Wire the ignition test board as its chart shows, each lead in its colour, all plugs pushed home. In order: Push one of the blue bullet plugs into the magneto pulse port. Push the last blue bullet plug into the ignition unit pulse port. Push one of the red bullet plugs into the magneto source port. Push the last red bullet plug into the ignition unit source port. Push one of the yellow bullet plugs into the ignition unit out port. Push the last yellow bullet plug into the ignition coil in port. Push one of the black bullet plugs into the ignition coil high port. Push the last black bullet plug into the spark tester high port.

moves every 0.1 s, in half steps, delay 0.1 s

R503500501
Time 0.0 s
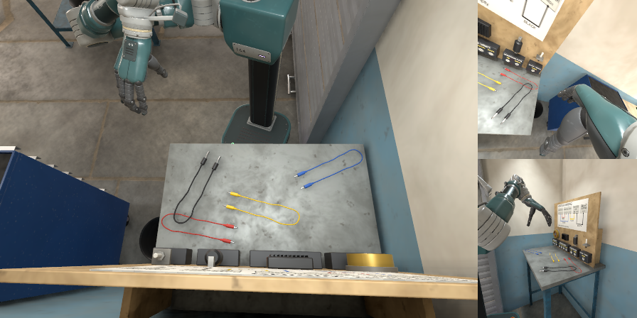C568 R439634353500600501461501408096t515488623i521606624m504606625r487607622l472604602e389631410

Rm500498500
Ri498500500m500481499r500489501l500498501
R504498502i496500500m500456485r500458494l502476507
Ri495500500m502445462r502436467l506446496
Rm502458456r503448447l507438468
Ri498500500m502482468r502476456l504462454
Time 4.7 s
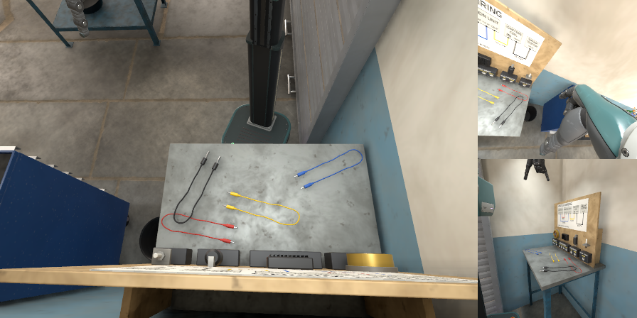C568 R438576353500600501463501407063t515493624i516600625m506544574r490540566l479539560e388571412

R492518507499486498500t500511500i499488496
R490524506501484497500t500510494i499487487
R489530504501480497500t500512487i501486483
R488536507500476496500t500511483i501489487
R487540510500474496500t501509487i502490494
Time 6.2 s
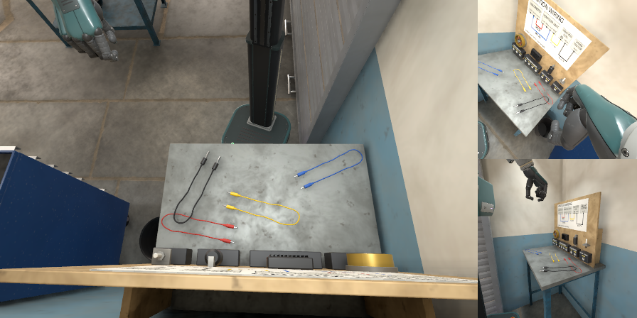C568 R428609361512599507530503405011t517527606i518564607m506543574r490540566l479539560e381593447

R495546515501474495500i500502501m500500501
R494546513500474496500t500499501m500500501r500500501l500500501
R494546513500474496500
R494546513501476495500
R495546515503476494500
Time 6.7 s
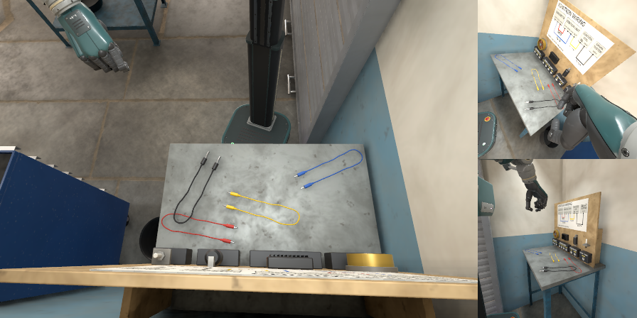C568 R426621364515598511552502415011t517528606i518566608m506543574r490540566l478539560e381595453

R492546514502474496500
R494544513502476496500
R495538512502480496500
R496528509501484497500
R497520506501488497500e499498503
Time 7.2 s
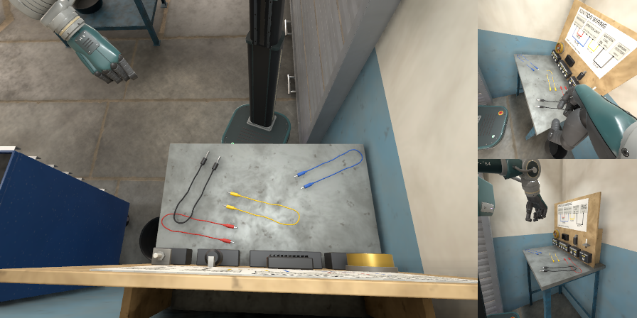C568 R423632368516597516568501427011t517528606i518566608m506543574r490540566l478539560e382598454

R500514504502492499500
R500508504500494500500
R504504502
hold
hold
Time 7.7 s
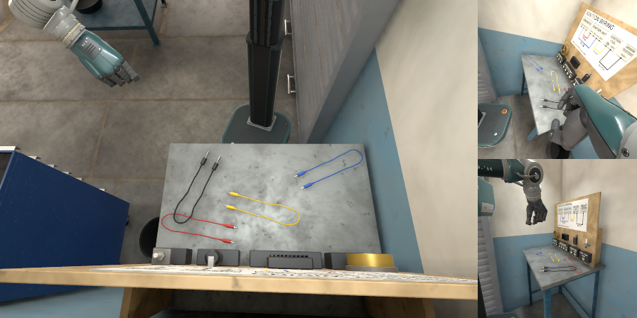C568 R423635368516597517572500430011t517528606i518566608m506543574r490540566l478539560e382598454

hold
hold
R504498502
R506498503
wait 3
B500500501
B501500506
B501499513
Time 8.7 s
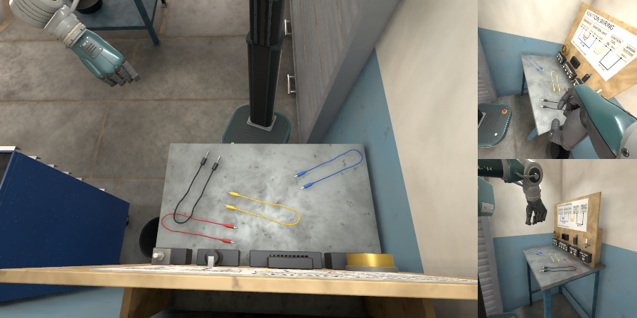C568 R423635368516597517572500431011t517528606i518566608m506543574r490540566l478539560e382598453

B502498520
B502498527
B503498533
B503498539
B504497545
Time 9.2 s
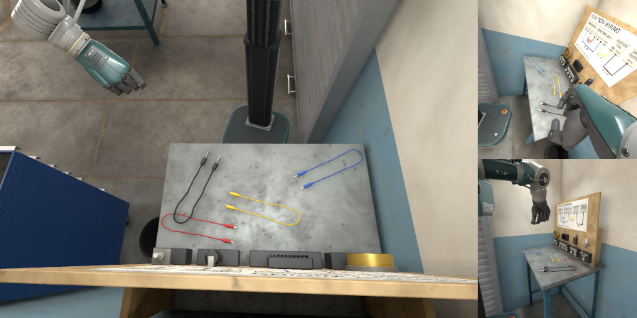C568 R429635360515597519578500438011t517528606i518566608m506543574r490540566l478539560e380598439

B505497551
B505496556
B505496561
B506496566
B506496570
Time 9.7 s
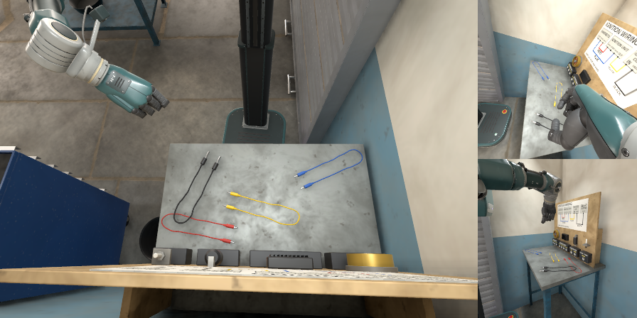C568 R445635343510597522589500455011t517528606i518566608m506543574r490540566l478539560e381598409

B506495573
B507495577
B508495580
B508495582
B507495583
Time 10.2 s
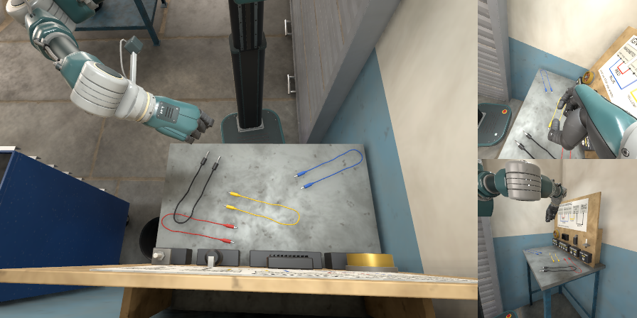C568 R472635326504597524598500483011t517528606i518566608m506543574r490540566l478539560e392598370

B507495584
B507495584
B508495584
B508495584
B508494584
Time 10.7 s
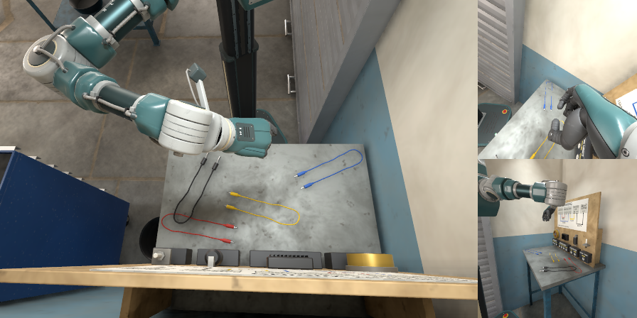C568 R506635318496597523599500514011t517528606i518566608m506543574r490540566l478539560e416598334

B507494582
B507495579
B507496576
B506496573
B506496570
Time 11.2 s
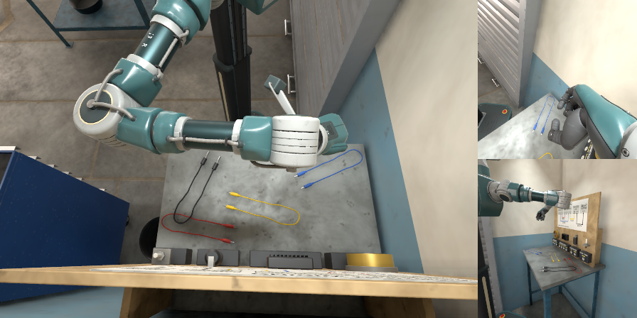C568 R540635320489597521590500543011t517528606i518566608m506543574r490540566l478539560e448598309

B506496566
B506496561
B505496556
B504496551
B503497545
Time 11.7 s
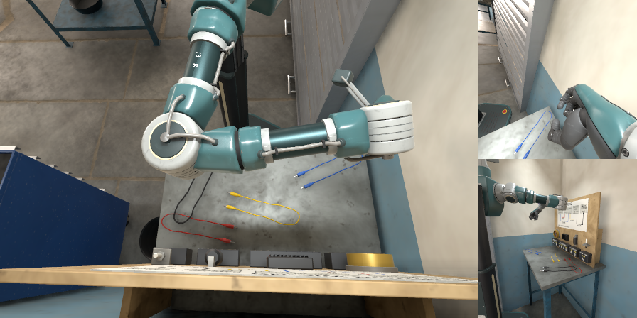C568 R564635328485597518578501563011t517528606i518566608m506543574r490540566l478539560e477598296

B503498539
B503498532
B503498526
B502498520
B501499513
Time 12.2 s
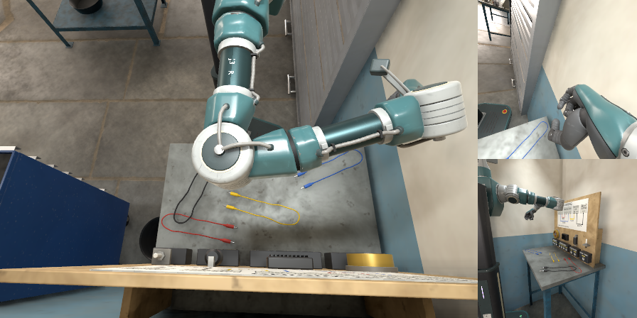C568 R577635335482597516569501572011t517528606i518566608m506543574r490540566l478539560e492598293

B500500506
hold
hold
hold
hold
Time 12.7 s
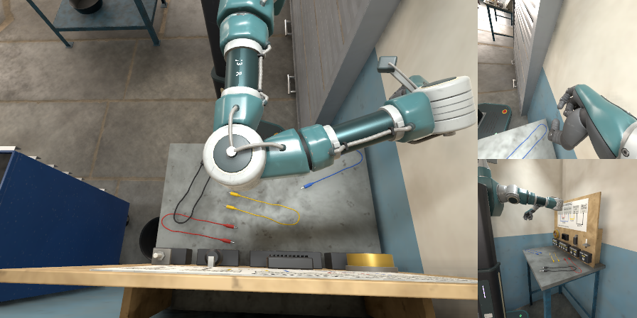C568 R578635336482597516568500574011t517528606i518566608m506543574r490540566l478539560e493598293

R496510500498496501500
R492524498499490503500
R485540495500484504500
R483552491500478507500
R479566487498474508500
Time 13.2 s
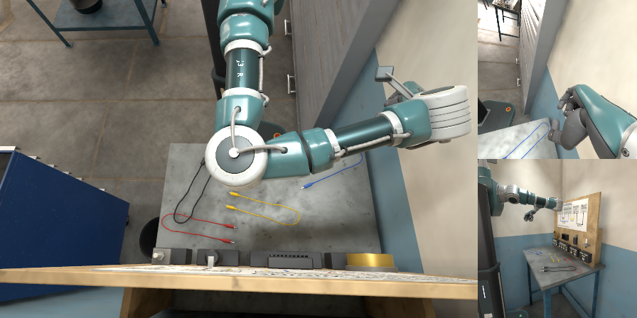C568 R576641335478597514561502579011t517528606i518566608m506543574r490540566l478539560e495600293

R475578484498468508500
R469592483498462508500
R465602479496458509500
R464608477497456511500
R464608477497454511500
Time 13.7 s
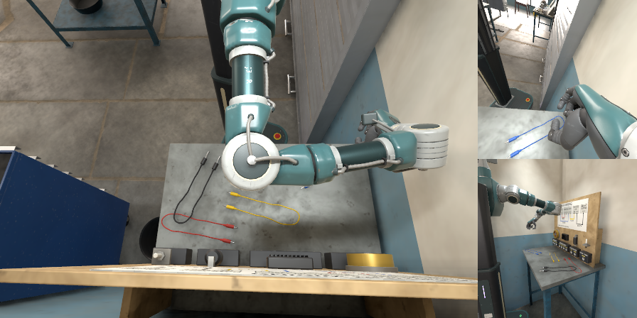C568 R567665328467594503530507595011t517528606i518566608m506543574r490540566l478539560e500610295

R463608475498454508500e533538513
R463608475498454508500e534536515
R463608475497454511500e536542519
R464608477495456512500e539546524
R467600479494460510500e537542525
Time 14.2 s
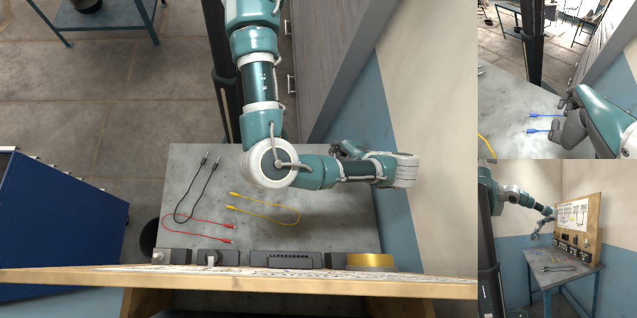C568 R557695320460591487487509599011t517528606i518566608m506543574r490540566l478539560e510621300

R472588484495464507500
R477568488496472505500
R483550491496480505500
R491534496
R497524502498496501500
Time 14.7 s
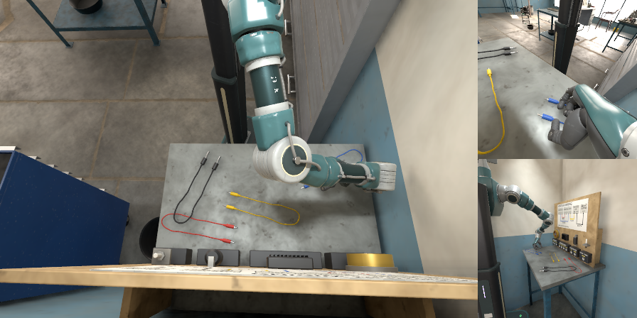C568 R551715316459587473461510592011t517528606i518566608m506543574r490540566l478539560e516629305

R498512501
hold
hold
hold
R496504500505500501500
R491510500511500503500
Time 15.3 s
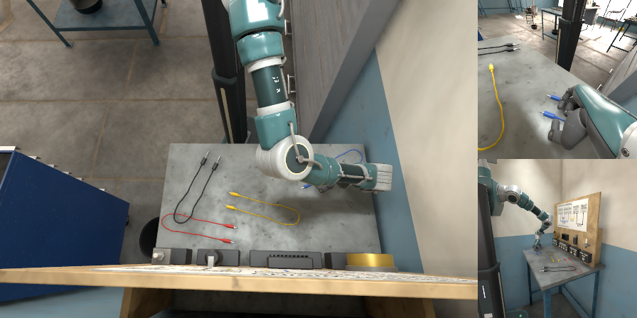C568 R551717315460587473460510591011t517528606i518566608m506543574r490540566l478539560e517630306

R486518499514500504500
R485522497512500505500
R487522498506500503500
R493516500503500501500
R496512500
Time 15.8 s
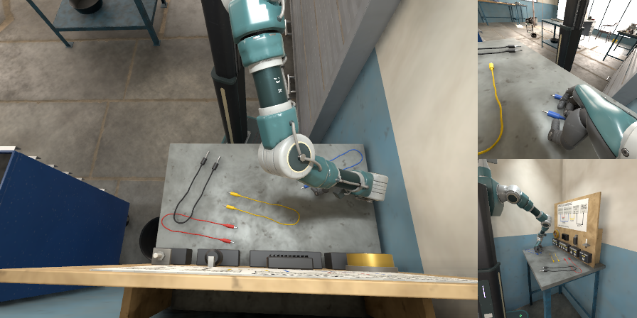C568 R548723315456588481460500592011t517528606i518566608m506543574r490540566l478539560e518633309

R497508502
hold
Ri499500500
hold
hold
Rt500505501i500496501
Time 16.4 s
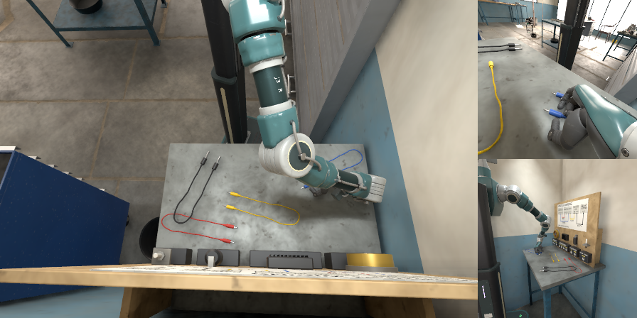C568 R547724314457588481460500592010t518529606i517565607m506543574r490540566l478539560e518634309

hold
Ri501495500
R498502501i501495500
Ri500495500
Rt499501500i500495500
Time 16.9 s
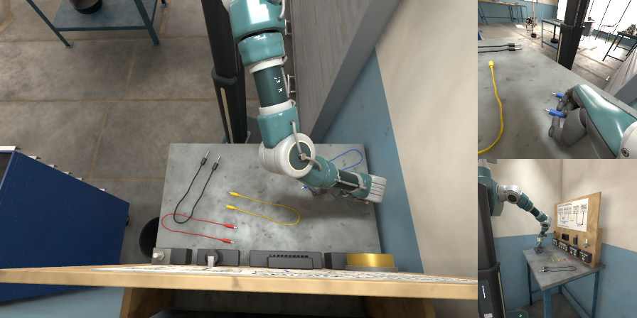C568 R547724314457588482460500592002t518534606i518559608m506543574r490540566l478539560e518634309

R498500504i499500500
Rt499500499i500498499r500500499l501500499
Rt500504497i501496497m500500497r500500497l501500497
R499492503t500506497i501493497
R499480503t501504498i501495498m500500497r500500497l501500497
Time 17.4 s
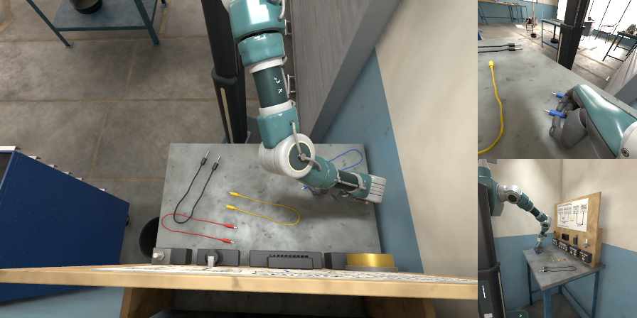C568 R547723314457588482460499592000t518535605i519557607m506543572r490540564l479539558e518633309

R501470495498494497500t500503499i500497499m500500497r500500497l501501497
R506464478497484495500t500502499i500498499m500500497
R511464459495470491500m500500497r500500497l500500498
R515470445493460488500m500500497r500501497l500500498
R518474439492450486500l500501498
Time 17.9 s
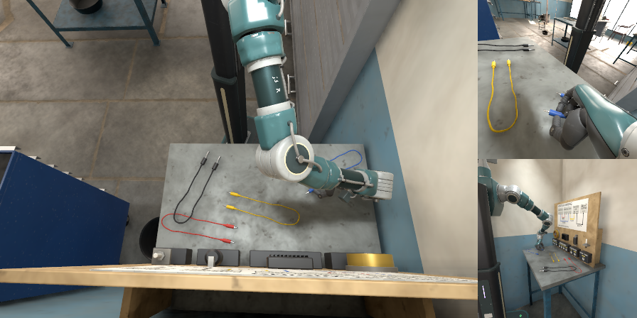C568 R550715306468590471442506582000t518535605i518557607m506543567r490540560l479540554e516627304

R520476434492440486500
R526476428491436489500m500501499r500501499
R532476427491434492500
R537478428493436495500i501497499
R542482428493442500500t501503499i501496498m500501499r499501499l500500499
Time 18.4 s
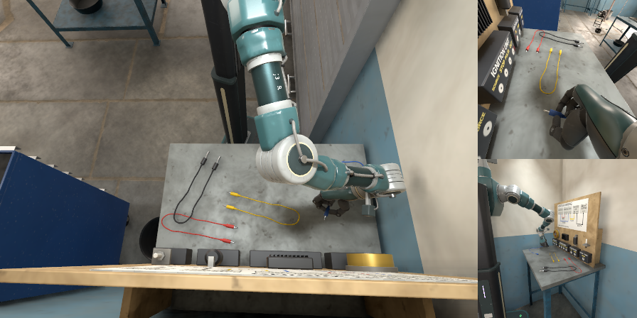C568 R559709285499590456408516536001t518535605i519557607m506544565r490541558l479541553e517621301

R538490434494454501500t501504499i501495498m500501498l500501499
R529498449494468501500t501505498i501494497r500501498
R513504463496482500500t501506497l500501499
R503508473t501507497i501494497m500500499r500501499
R498508485t501505498i501495498
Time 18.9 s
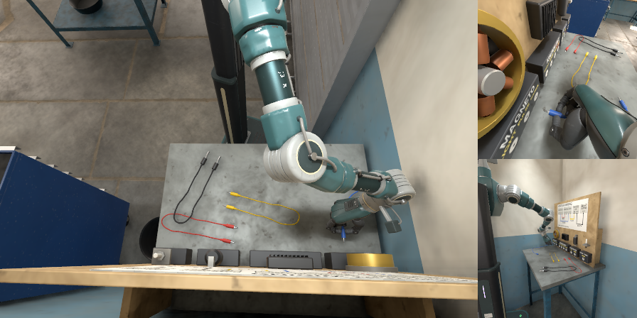C568 R566709271510588454402516510001t518535606i519556607m506545563r490543556l478542551e520620301

Rt500503499i500497499
Rt500502499i500498499
Rm500499501r500500501l500499501
Rm500499502r500499501
hold
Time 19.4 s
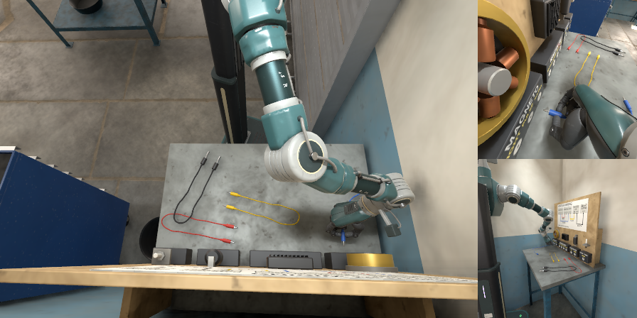C568 R566710270510588453402516510001t518535606i518557608m507544564r490542557l478541552e521620301

R503498501t500504498i501495497
R509498500500498500500t500506498i501494497m500501499
R517500497502496499500t500507497i501493496r500501499l501501499
R519500494502494499500i501493497
R516498488500496500500t501507497m500500499
R507498489
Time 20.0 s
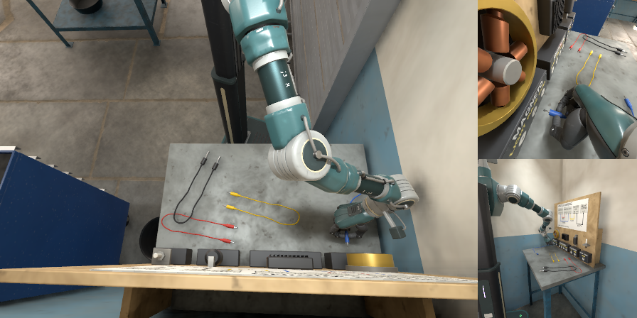C568 R570710269512588455402516507001t518535606i519556608m507545564r490543557l478542551e524621303

R502498492
R500498491
R498498492
R499498494
R499498494
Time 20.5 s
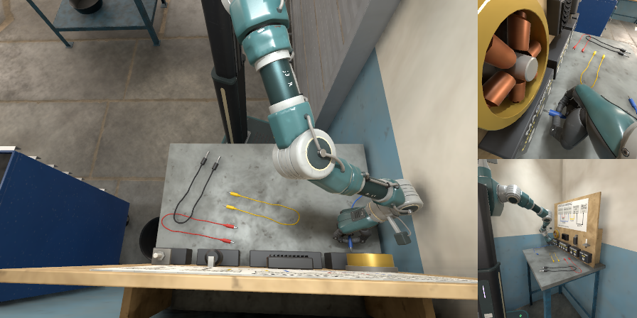C568 R571710265511588454402516507001t518535606i519556608m507545563r490543557l479542551e525621303

R499498494
R497498495
hold
Rt502508496i502492495r500500499
Rt502510495i502490494
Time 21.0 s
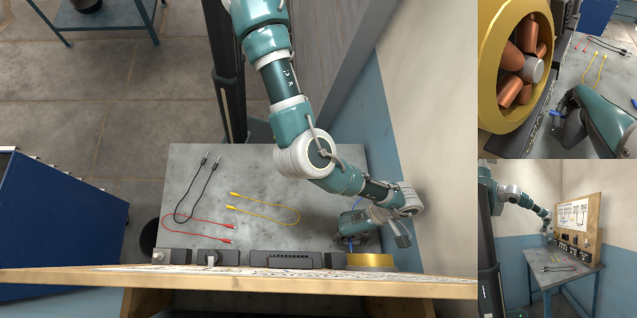C568 R571710264512588455402516507000t518535606i519556608m507545563r490543556l479542551e525621303

Rt502511495i502489494
R498498497t502516492i503485491
R498496492t503518490i504484489
R498496488
R498498485496500500500i504482488
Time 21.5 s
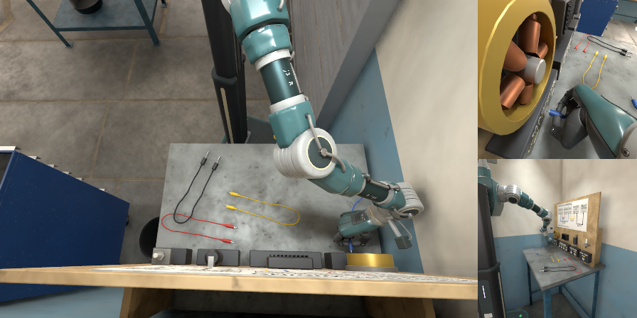C568 R571710263512588455402516507000t518536606i519556608m507545563r490543556l478542551e526621303

R498496480493500500500
R497496479493500500500
R497496479494500501500
R498496485
R498498485497500499500
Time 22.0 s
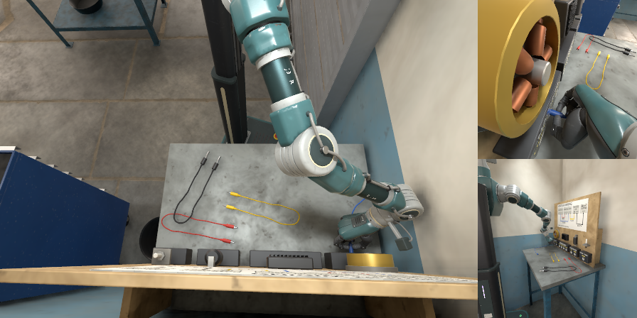C568 R571710261511587451401516506000t517536605i518557608m507545563r490543556l478542551e527622304

hold
hold
R499496494503500501500t503517490
R498496501504500500500
R499496505506500499500
